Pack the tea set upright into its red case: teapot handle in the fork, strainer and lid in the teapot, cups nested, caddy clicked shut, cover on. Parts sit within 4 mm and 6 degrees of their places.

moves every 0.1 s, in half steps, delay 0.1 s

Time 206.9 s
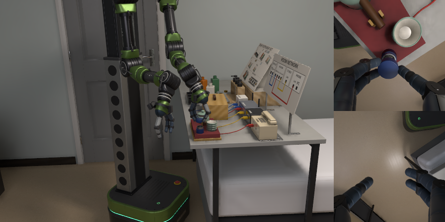C518 R491633590500600500549500587059t500461645i512537646m488537647e449572675 L535634633500600500575500433028t500522644i512477646m488477646e507559728

L503536506
L503542504
L500540502
L498534502
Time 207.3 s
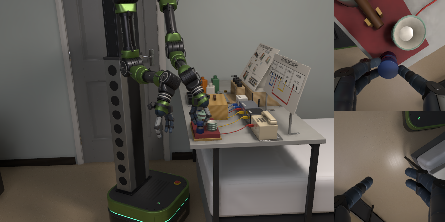C518 R491633590500600500549500587059t500461645i512537646m488537647e449572675 L536640633500600500575500433028t500522644i512477646m488477646e508558726

L499528504
L499526506
L499530506
L499528504
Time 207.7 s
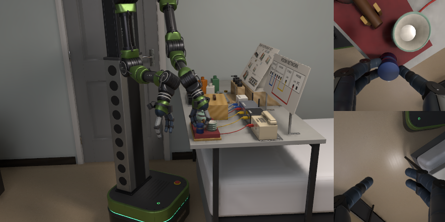C518 R491633590500600500549500587059t500461645i512537646m488537647e449572675 L536643633500600500575500433024t500520644i512479646m488479645e508557725

L498518502
hold
hold
hold
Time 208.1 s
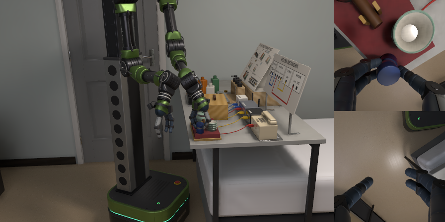C518 R491633590500600500549500587059t500461645i512537646m488537647e449571675 L536644633499600500575500433025t500520644i512479645m488478645e508556724

hold
L499520504
L499522506
L499524506500500498500
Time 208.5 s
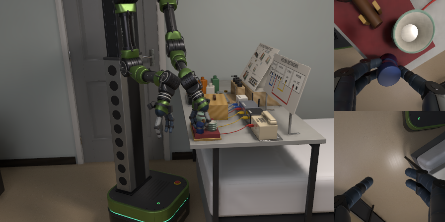C518 R491633590500600500549500587059t500461645i512537646m488537647e449572675 L536644633499600500575501433025t500520644i512479645m488478645e508556723

hold
hold
hold
hold
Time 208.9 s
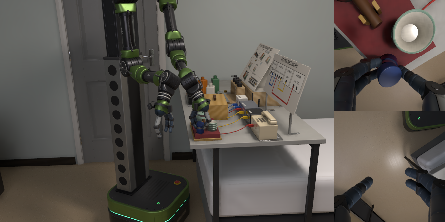C518 R491633590500600500549500587059t500461645i512537646m488537647e449572675 L536644633499600501574501433025t500520644i512479645m488478645e509555722

L499510506
L499498506t500483493i500514496m500514496
L499496504t500494498i500505499m500505499
L499496504t500501500i500499500m500499500
Lt500502500i500498500m500498500
